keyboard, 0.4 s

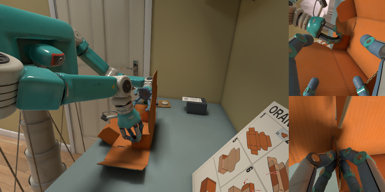R -26 319 477, 26 96 14, 76 -29 59, 7, tips 0 -9 124, 11 0 124, 0 12 124, -9 0 123. L -6 253 690, -22 23 -95, -81 50 30, 92, tips 0 53 123, 53 0 124, 0 -53 123, -49 0 124. Base. Camera 373, 1 30 95, 100 -2 0

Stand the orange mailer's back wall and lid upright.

R> a23 r44 w3 j1 z28 thumb 0 -13 -1 index 9 0 0 middle 0 10 0 ring -10 0 0 L> x1 ring -3 0 0
